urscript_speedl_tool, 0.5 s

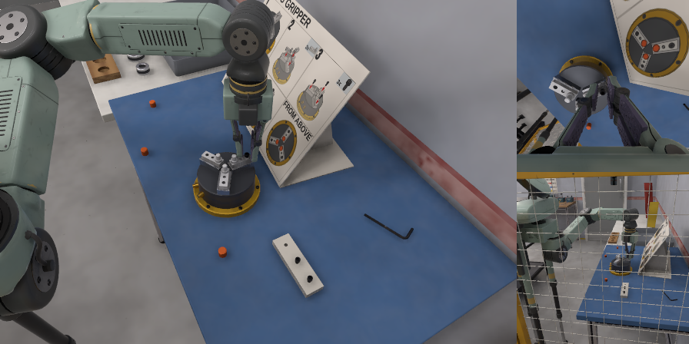R -5 498 498, 0 100 0, 100 0 3, 15. Camera 601, 3 75 66, 100 -4 0

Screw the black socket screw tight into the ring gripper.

speedl(in_tool([0.000, -0.006, -0.001, -0.01, 0.00, -1.06]), a=5)
rq_move(223)
